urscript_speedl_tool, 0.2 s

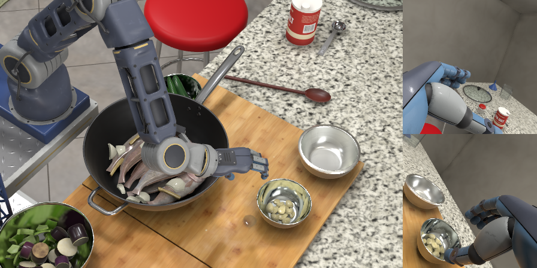R 145 1126 834, 39 90 20, 91 -41 8, 54, tips 12 6 105, 18 72 105, 3 72 105, -10 73 102. L -259 820 1543, 80 32 -51, -58 19 -79, 81, tips 13 10 103, 18 -89 104, 3 -89 105, -11 -90 102. Camera 1307, 4 77 64, 100 -5 0

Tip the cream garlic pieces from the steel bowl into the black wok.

speedl(in_tool([-0.028, -0.014, 0.155, 0.25, -0.25, -0.37]), a=5) # right
rq_move(86) # right
set_thumb([0.000, 0.000, 0.000]) # right
set_index([0.000, 0.000, 0.000]) # right
set_middle([0.000, 0.000, 0.000]) # right
set_ring([0.000, 0.000, 0.000]) # right
speedl(in_tool([0.000, 0.000, 0.000, 0.00, 0.00, 0.00]), a=5) # left
rq_move(0) # left
set_thumb([0.000, 0.000, 0.000]) # left
set_index([0.000, 0.000, 0.000]) # left
set_middle([0.000, 0.000, 0.000]) # left
set_ring([0.000, 0.000, 0.000]) # left
